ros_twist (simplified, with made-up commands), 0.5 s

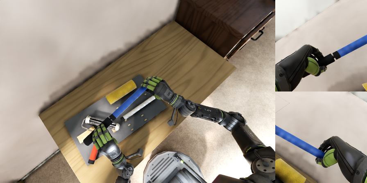R 587 -153 1016, 88 25 -41, 38 15 91, 26, tips 15 23 124, 21 65 125, 4 63 126, -13 62 121, -28 62 109. L 566 119 992, 98 -16 -6, -7 -5 -100, 27, tips 16 -24 124, 21 -67 125, 5 -67 125, -12 -66 122, -27 -64 109. Base. Camera 387 64 1668, 29 -25 -92, -66 -76 0

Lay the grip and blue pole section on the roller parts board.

right_twist: {linear: {x: -0.002, y: 0.002, z: 0.000}, angular: {x: 0.00, y: 0.00, z: 0.00}}
right_gripper: {position: 0.008}
right_thumb: {thumb_x: 0.007, thumb_y: 0.050, thumb_z: -0.021}
right_index: {index_x: -0.001, index_y: -0.031, index_z: -0.013}
right_middle: {middle_x: 0.000, middle_y: -0.018, middle_z: -0.006}
right_ring: {ring_x: 0.002, ring_y: -0.005, ring_z: -0.002}
right_little: {little_x: 0.000, little_y: -0.002, little_z: 0.000}
left_twist: {linear: {x: 0.000, y: 0.002, z: -0.001}, angular: {x: 0.00, y: 0.00, z: 0.00}}
left_gripper: {position: 0.012}
left_thumb: {thumb_x: 0.000, thumb_y: 0.000, thumb_z: 0.000}
left_index: {index_x: 0.000, index_y: 0.000, index_z: 0.000}
left_middle: {middle_x: 0.000, middle_y: 0.000, middle_z: 0.000}
left_ring: {ring_x: 0.000, ring_y: 0.000, ring_z: 0.000}
left_little: {little_x: 0.000, little_y: 0.000, little_z: 0.000}
cmd_vel: {linear: {x: 0.000, y: 0.000}, angular: {z: 0.000}}
